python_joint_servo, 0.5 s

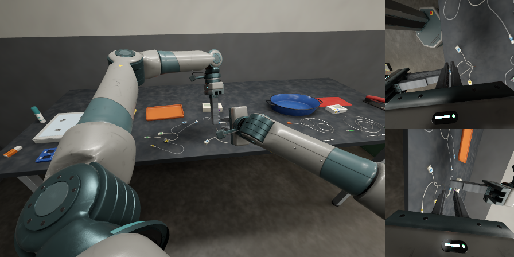R joints 82 -12 -88 86 -141 49 -37, 583 409 981, 42 74 -53, 27 46 85, 24. L joints 107 61 -112 77 124 -93 -16, 578 458 966, -21 -38 -90, 44 78 -44, 7. Torso joints 651. Camera 113 69 1390, 52 60 -61, 76 -65 0
right.servo_j([1.429, -0.203, -1.542, 1.501, -2.463, 0.862, -0.645])
right.gripper.move(0.024)
left.servo_j([1.873, 1.073, -1.951, 1.347, 2.165, -1.616, -0.280])
left.gripper.move(0.007)
torso.move(0.651)

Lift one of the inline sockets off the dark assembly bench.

right.servo_j([1.430, -0.208, -1.546, 1.488, -2.456, 0.853, -0.655])
left.servo_j([1.872, 1.071, -1.950, 1.346, 2.170, -1.614, -0.282])
left.gripper.move(0.000)
